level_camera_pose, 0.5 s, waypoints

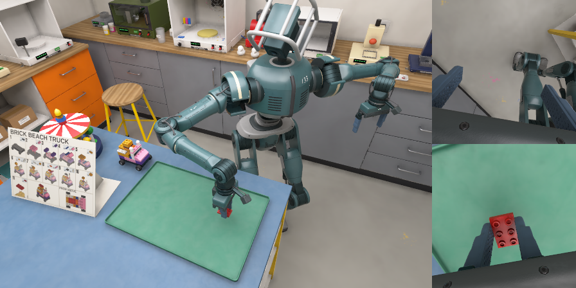R -3 837 594, 0 100 0, -45 0 -89, 31. L 621 759 950, 1 100 0, -97 1 -26, 110. Base. Camera 906, -3 66 75, 100 5 0
R499709398500600500455500411031 L655690487501600500403501474110 B500500500

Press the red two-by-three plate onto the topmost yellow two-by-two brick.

R461701429500600500455500411019 L655690488
